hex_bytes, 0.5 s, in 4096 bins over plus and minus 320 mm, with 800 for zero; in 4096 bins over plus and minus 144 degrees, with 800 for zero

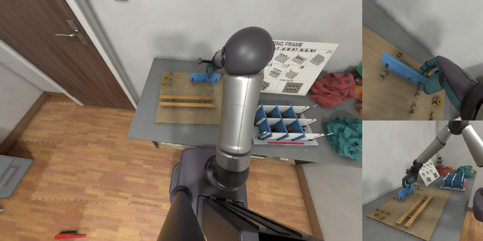R 185 591 636, 0 100 0, 5 0 100, 20, tips 15 29 124, 24 64 125, 6 65 126, -10 40 66, -22 39 59. Base. Camera 670, 0 90 44, 100 0 0

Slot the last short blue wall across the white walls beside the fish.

800800800800800800E587FF8208008007E87FB8007D3801800800800800800800800800800
